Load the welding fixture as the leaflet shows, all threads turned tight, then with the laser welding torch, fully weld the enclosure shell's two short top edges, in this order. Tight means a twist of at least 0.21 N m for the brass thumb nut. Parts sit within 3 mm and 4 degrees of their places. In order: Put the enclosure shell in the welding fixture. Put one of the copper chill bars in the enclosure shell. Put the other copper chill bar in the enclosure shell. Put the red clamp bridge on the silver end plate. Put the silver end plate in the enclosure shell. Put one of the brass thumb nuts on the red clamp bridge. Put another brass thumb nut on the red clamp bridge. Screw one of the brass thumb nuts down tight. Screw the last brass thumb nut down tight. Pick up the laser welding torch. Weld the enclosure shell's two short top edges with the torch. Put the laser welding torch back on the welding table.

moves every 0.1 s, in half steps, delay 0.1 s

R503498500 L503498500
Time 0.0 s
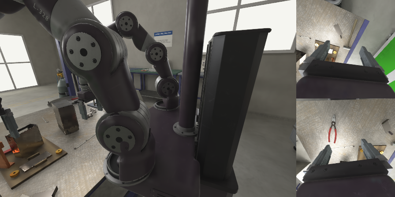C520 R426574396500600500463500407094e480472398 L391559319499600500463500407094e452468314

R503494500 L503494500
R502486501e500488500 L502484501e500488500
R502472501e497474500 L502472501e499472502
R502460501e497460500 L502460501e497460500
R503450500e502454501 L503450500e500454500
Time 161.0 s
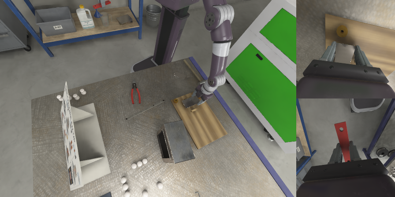C563 R428637508500600500567500425025e444512513 L597678339501600500539499408058e582568383

L433450536502516502500
L415460544500520502500
L402468550502522502500
L396474553502522500500
L396476553502524502500
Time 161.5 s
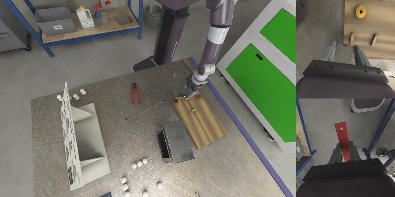C563 R428637508500600500567500425025e444512513 L576668349501600500523499403058e570549382

L396474553502524502500
L398474551502524502500
L398476551500524502500
L396476551500524502500
L396474551502524502500
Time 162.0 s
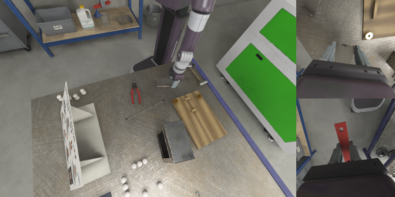C563 R428637508500600500567500425025e444512513 L549662362501600499502499400058e551538385

L398474551502524502500
L398476553502524500500
L398476553500522500500
L396476553502524502500
L396476551502524502500
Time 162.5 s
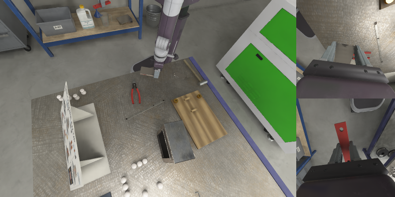C563 R428637508500600500567500425025e444512513 L523656375501600500482500402058e531531393

L398474549502524502500
L398474551502524502500
L398476551502524502500
L396476551500524502500
L396476549500522502500
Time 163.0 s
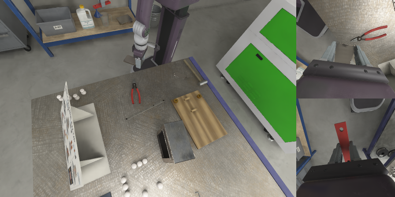C563 R428637508500600500567500425025e444512513 L496650388501600499461500408058e512527405

L398476551502522502500
L398476551502524502500
L398474551502524500500
L396474549502524500500
L396476549502524502500
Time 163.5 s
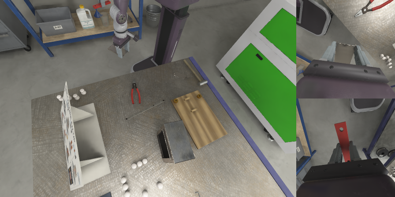C563 R428637508500600500567500425025e444512513 L470644401501600500443501418058e499526419

L396476549502524502500
L400476549500522502500
L409476546500520502500
L421480539502518502500
L444486528502514502500
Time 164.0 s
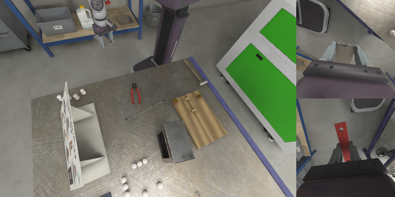C563 R428637508500600500567500425025e444511513 L448639412501600500430500429058e491528427

L465490518500510502500
hold
hold
L502498500
hold
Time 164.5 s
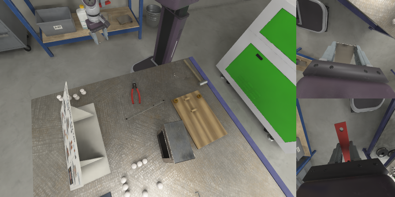C563 R428637508500600500567500425025e444512513 L441638415500600500426500433058e488531431

hold
hold
L502498498
L504498496
hold
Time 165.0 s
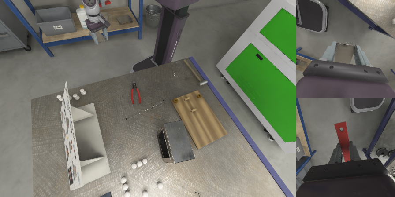C563 R428637508500600500567500425025e444512513 L441638415500600500426500433058e488531430

hold
hold
B501499501
B506496504
B513491508
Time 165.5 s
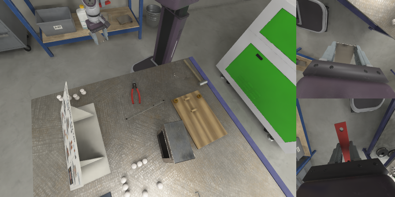C563 R427636508500600500567500426025e443512513 L441637414500600500426500433058e487531430

B521485513
B529480518
B536476522
B542472526
B547469529
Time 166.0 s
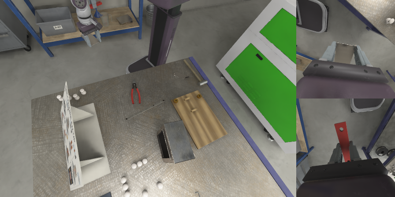C563 R408637499500600500572500430025e424512505 L428638406500600500431500428058e473531425

B552465532
B555463534
B558461536
B561460538
B562460538
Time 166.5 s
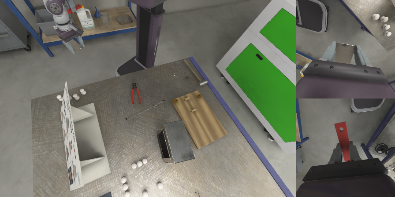C563 R378637482500600500579500439025e397512492 L408638392500600500439500421058e454531417

B561460538
B559461537
B557462536
B554464533
B549467530
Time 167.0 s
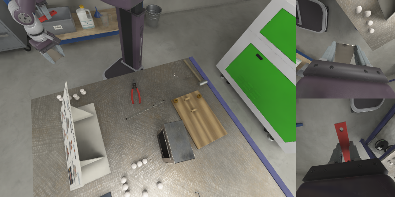C563 R343637454500600500587500451025e357511464 L385638370500600500451500413058e425531400

B544471527
B538474524
B532478520
B525483516
B517489511
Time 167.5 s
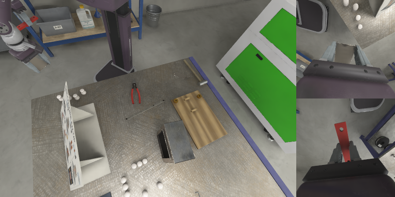C563 R325637437500600500591500458025e338511448 L374638356500600500459500409058e411530389

B509494506
B504496503
B505493506
B511487513
B518480521
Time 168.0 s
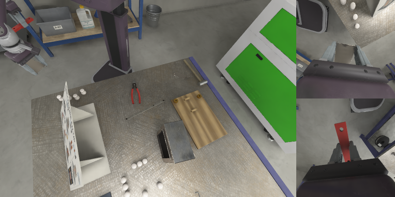C563 R321636433499600500592500461025e333511444 L373637354500600500461500408058e407531387

B524472528
B530466534
B535461540
B540456545
B543452549
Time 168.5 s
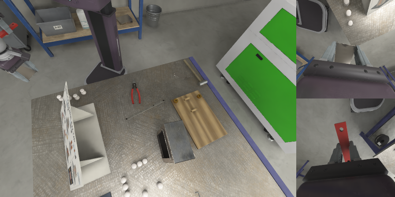C563 R303637413500600500596500473025e314512425 L365638341500600500473500404058e395531379

B546449551
B548448553
B549447555
B549447556
B548447554
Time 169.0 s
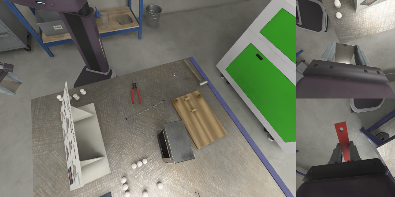C563 R284637383500600500599500490025e295512401 L357638323500600500490500400058e382531368

B546449552
B544452549
B540456545
B535461540
B530466534
